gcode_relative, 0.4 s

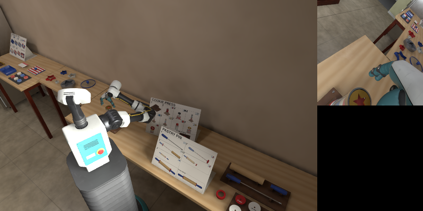R 412 -286 253, -1 0 -100, 84 54 0, 96, tips 15 -10 124, 24 103 125, 6 104 125, -10 40 66, -22 39 59. Base. Camera -1002 87 1380, 66 -39 -64, -55 -83 -6

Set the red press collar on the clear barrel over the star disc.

G91 G1 X26.4 Y-44.7 Z33.3 A0.0 B-0.2 C0.6 S75.7
M100 (thumb) 0.1 4.0 1.3
M100 (index) -0.1 -1.2 0.5
M100 (middle) 0.0 -1.2 0.1
